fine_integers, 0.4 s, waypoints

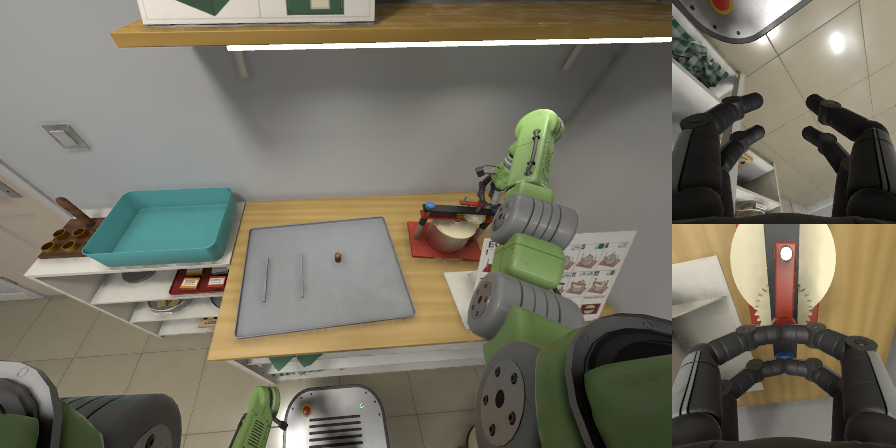R 606 -529 1080, 0 0 -100, 99 -15 0, 0, tips 18 -7 130, 18 4 130, -18 6 131, -18 -6 131. L 129 255 546, -9 24 -97, -83 51 21, 40, tips 18 28 147, 18 -28 147, -18 -28 147, -18 28 147. Base. Camera 107 -6 1620, 64 -4 -77, -7 -100 0
60594,-52894,108028,23770,20464,6,0,1845,-728,12971,1842,398,12982,-1842,556,13097,-1842,-560,13118,12948,25501,54617,-14852,27009,4001,3987,1842,2807,14674,1842,-2780,14654,-1842,-2780,14654,-1842,2767,14650,0,0,0

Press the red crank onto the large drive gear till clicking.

60521,-52799,106482,23803,20490,-65,0,1845,1672,10871,1842,-2857,9672,-1842,-2918,9524,-1842,2940,9418,12970,25500,54615,-14856,27019,4004,3958,1842,2804,14678,1842,-2758,14671,-1842,-2758,14671,-1842,2831,14668,2,-2,0
